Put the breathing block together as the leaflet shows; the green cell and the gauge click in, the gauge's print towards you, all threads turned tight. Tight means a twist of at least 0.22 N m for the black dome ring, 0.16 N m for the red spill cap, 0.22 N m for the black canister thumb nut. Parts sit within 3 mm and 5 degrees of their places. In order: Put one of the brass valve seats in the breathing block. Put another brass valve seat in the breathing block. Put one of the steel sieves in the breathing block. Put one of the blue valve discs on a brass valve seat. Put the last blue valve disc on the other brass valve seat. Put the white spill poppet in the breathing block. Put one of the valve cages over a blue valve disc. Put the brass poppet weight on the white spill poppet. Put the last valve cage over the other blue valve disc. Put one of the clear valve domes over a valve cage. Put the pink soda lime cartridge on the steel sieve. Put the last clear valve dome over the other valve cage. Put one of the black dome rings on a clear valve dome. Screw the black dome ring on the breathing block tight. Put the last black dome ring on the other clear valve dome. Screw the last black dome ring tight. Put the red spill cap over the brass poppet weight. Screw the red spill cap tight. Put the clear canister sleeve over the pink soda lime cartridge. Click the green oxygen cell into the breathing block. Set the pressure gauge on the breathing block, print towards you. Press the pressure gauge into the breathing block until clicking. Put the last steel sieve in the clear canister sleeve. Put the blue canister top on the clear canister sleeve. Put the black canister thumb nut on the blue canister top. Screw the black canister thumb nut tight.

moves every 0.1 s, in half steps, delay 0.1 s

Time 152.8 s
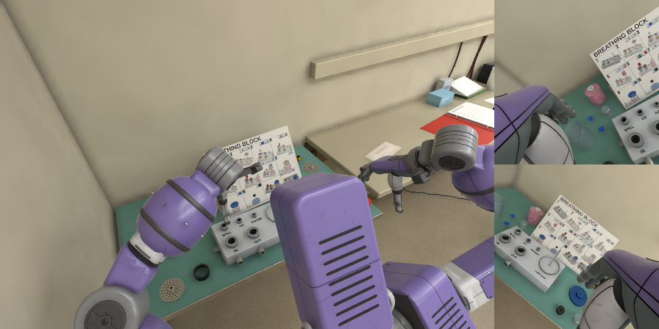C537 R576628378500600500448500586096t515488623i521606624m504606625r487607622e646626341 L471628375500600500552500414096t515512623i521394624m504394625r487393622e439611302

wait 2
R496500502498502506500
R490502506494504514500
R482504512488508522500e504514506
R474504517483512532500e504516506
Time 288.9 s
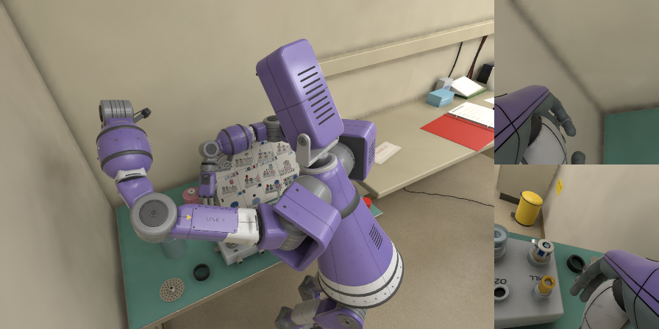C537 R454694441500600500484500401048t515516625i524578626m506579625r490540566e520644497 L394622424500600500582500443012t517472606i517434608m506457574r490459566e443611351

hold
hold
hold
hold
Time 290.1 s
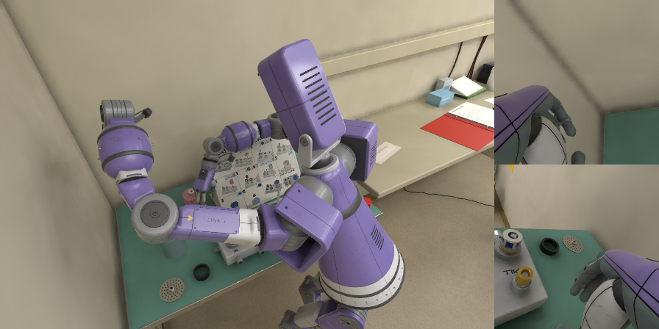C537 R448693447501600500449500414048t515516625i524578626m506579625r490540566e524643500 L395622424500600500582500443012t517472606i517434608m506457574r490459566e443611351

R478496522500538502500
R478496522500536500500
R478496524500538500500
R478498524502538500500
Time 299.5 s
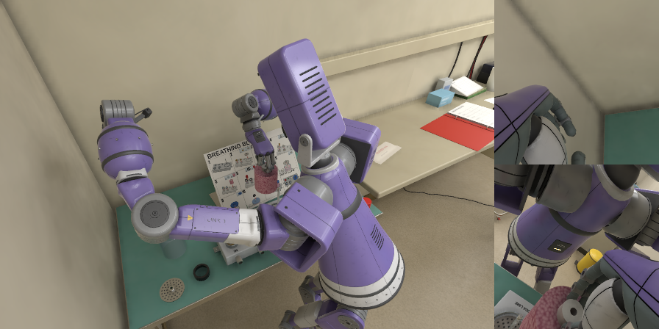C537 R506650442500600500544500410023t516527625i524566626m507564625r490543556e541628511 L395622424500600500582500443012t517472606i517434608m506457574r490459566e443611351

R512502502
R524506506500500498500
R536510509
R542512511500500498500
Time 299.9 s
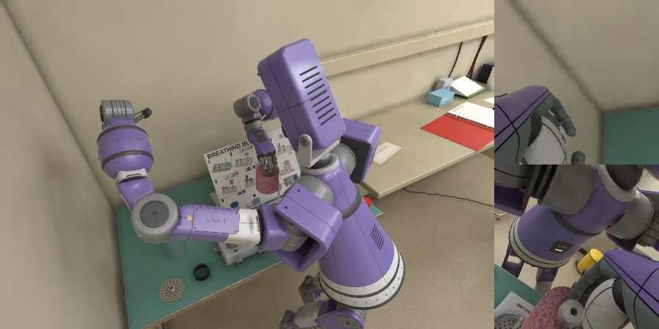C537 R509650443500600500544500410023t515527624i524566626m507564625r490543556e542628511 L395622424500600500582500443012t517472606i517434608m506457574r490459566e443611351

R542514509
R536518507500500498500
R522526506
R508532504
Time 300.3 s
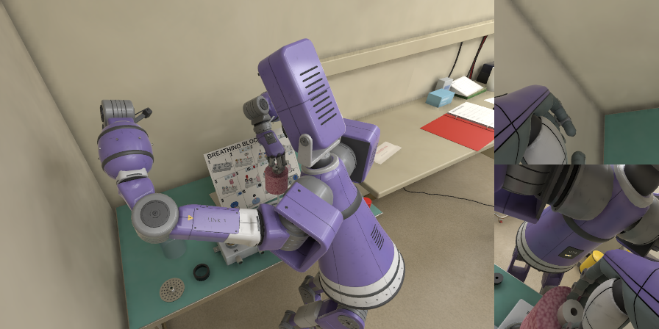C537 R517654445501600500543499410023t515527624i524566626m507564625r490543556e550631514 L395622424500600500582500443012t517472606i517434608m506457574r490459566e443611351

R502536500
R500538500e510516504
R500546500e510520502
R500552500e510526502
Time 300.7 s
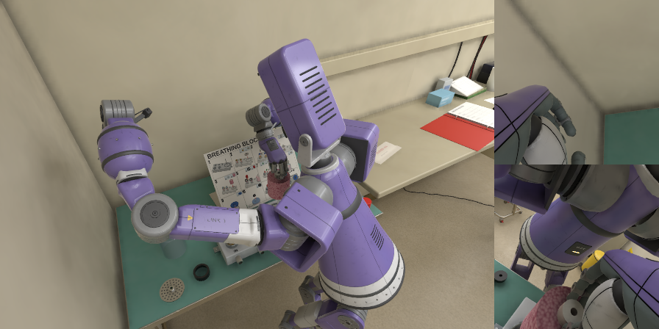C537 R518662445502600500544499410023t515527624i524566626m507564625r490543556e552635515 L395622424500600500582500443012t517472606i517434608m506457574r490459566e443611351

R500556500e508530500
R500560500e512530502
R500562500e512530500
R500560500t504521494m499491496e512528500
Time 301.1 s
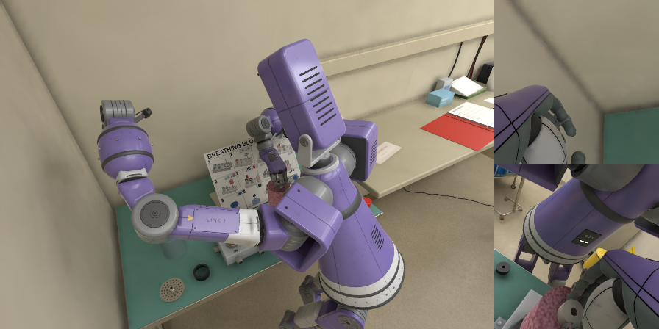C537 R518674445502600499544499410023t515527625i524566626m507564625r490543556e554641515 L395622424500600500582500443012t517472606i517434608m506457574r490459566e443611351

R500556500e510528498
R500548500e508524498
R500538500e506518498
R500528500e506512500
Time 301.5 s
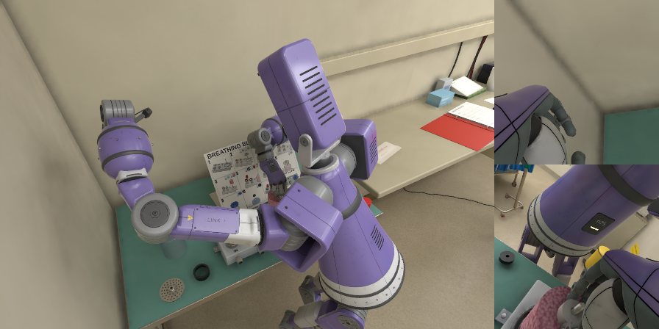C537 R518686445502600500544499410023t516527625i524566626m506564625r490543556e556647514 L395622424500600500582500443012t517472606i517434608m506457574r490459566e443611351

R500512500
hold
Rt501521494i499487496m500492497
R500498500
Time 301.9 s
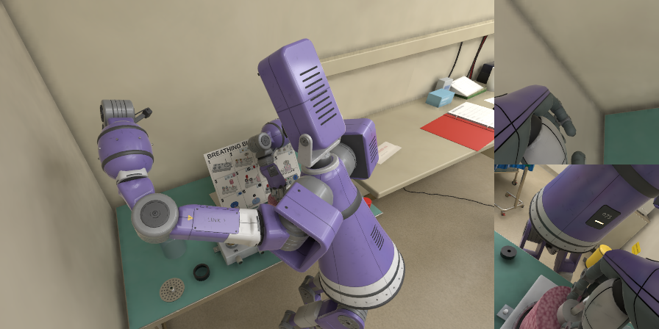C537 R518689445502600500544499410023t516527625i524566626m506564625r490543556e557649514 L395622424500600500582500443012t517472606i517434608m506457574r490459566e443611351

R500500500t501516496i499490497m500494498
Rt501505499i499497499m500498499
Rt501500500i499501500m499500500
Rt501499500i499502500m500501500
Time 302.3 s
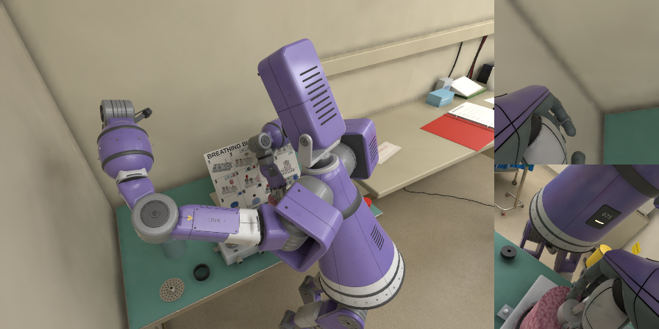C537 R518690445502600500544499410024t515526625i525566626m506565625r490543556e557649514 L395622424500600500582500443012t517472606i517434608m506457574r490459566e443611351

Rt501498500i499502500m500501500
Rt501498500i500502500m500502500
Rt501495500i500506500m500506500r500499502
Rt500493500i500508500m500510500r500499505
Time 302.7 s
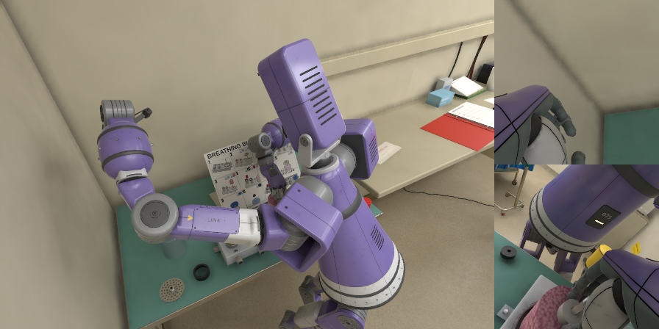C537 R518689445502600500544499410029t516524625i524569626m506567625r490543556e557649514 L395622424500600500582500443012t517472606i517434608m506457574r490459566e443611351

Rm500508500r500499505
Rt499497500i500503499r500499506
Ri500500499r500499505
Rr500499504
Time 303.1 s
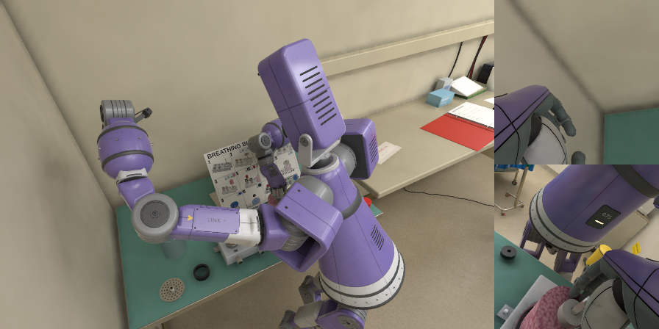C537 R518689445502600500544499410044t516518625i524576626m506576625r490541562e557649514 L395622424500600500582500443012t517472606i517434608m506457574r490459566e443611351

R500496500
R500478500
R500454500r500500501
R500426500
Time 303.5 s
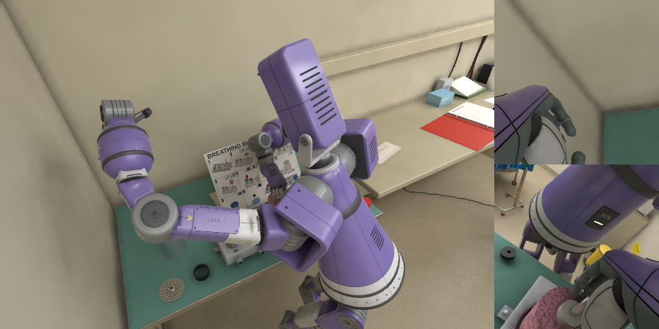C537 R518688445502600500543499410044t515517625i524576625m506576625r490540565e557648514 L395622424500600500582500443012t517472606i517434608m506457574r490459566e443611351

R494410500500502500500t500498500i500503500m500502500
R472430501500514500500t500494500i500506500m500506500
R448468501498528500500i500506500e484478498
R434502503498536500500
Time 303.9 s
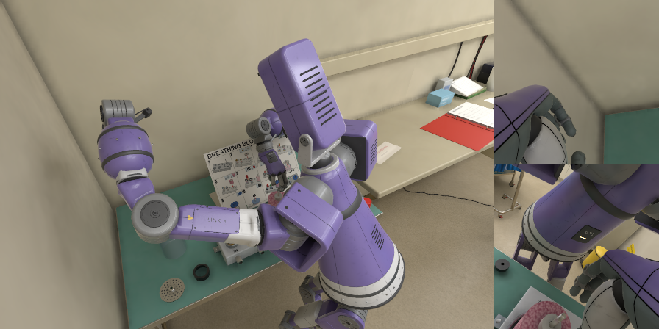C537 R516673445501600500540499408049t515515625i524579625m506579625r490540566e554641515 L395621424500600500582500443012t517472606i517434608m506457574r490459566e443611351

R432522503500538500500
R432530503500540500500
R432530503500538500500
R432530503500538502500
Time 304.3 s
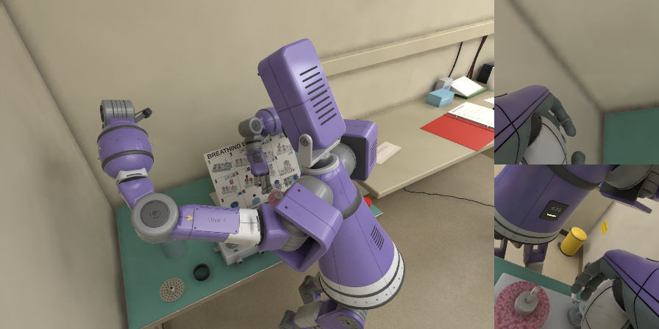C537 R502675445502600499515499401056t515512625i524582625m506582625r490540566e551642514 L395622424500600500582500443012t517472606i517434608m506457574r490459566e443611351

R430532501502538502500
R430530503502540502500e482504494
R432530503500538502500e480504492
R430530503500540502500e480504492
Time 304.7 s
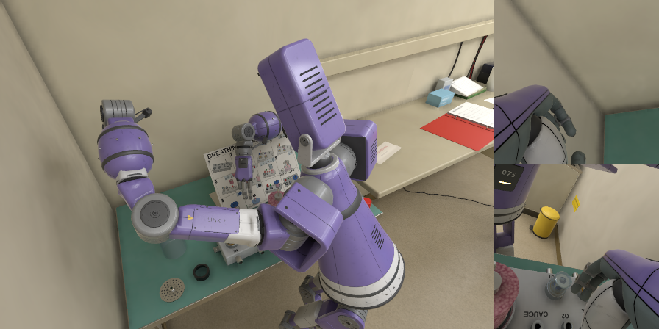C537 R488681446501600499488499401056t515512625i524582625m506582625r490540566e547644512 L395622424500600500582500443012t517472606i517434608m506457574r490459566e443611351

R430532501500540502500
R430530501502538502500
R432530501502538500500
R430530503500538500500
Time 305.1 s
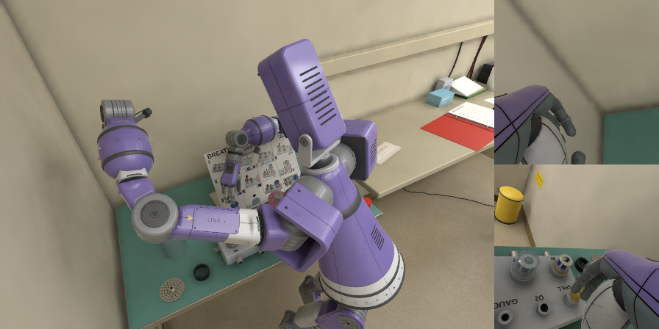C537 R474688446501600499461499408056t515512625i524582625m506582625r490540566e542645510 L395622424500600500582500443012t517472606i517434608m506457574r490459566e443611351

R432532503500538502500
R432530503500538502500
R432530501502540502500
R432530501502538502500
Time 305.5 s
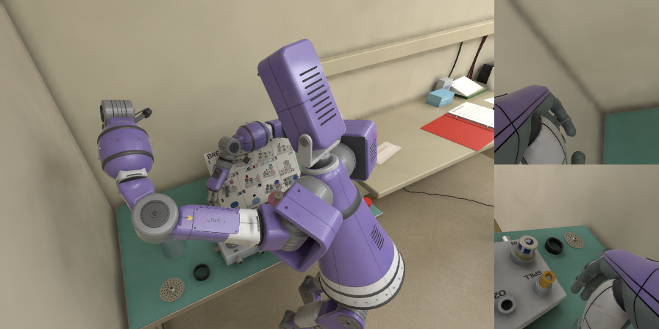C537 R459694447501600499438499422056t515512625i524582625m506582625r490540566e535648507 L395622424500600500582500443012t517472606i517434608m506457574r490459566e443611351

R430532501502538502500
R432532503500538502500e461506473
R438536501500538500500
R456542501500532502500
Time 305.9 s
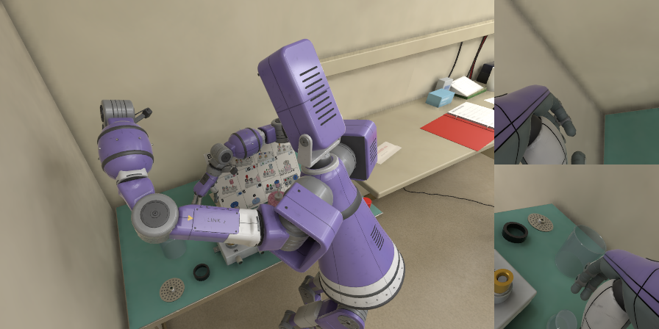C537 R446700447500600499419500441056t515512625i524582625m506582625r490540566e528649501 L395622424500600500582500443012t517472606i517434608m506457574r490459566e443611351

R480544498502524502500
R494530500502514502500
hold
R500502500500502500500
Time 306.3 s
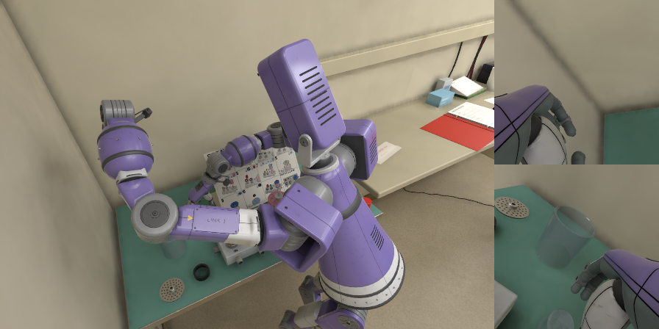C537 R439708447500600500410500457056t515512625i524582625m506582625r490540566e524653498 L395622424500600500582500443012t517472606i517434608m506457574r490459566e443611351

hold
hold
R500510504
R502522506
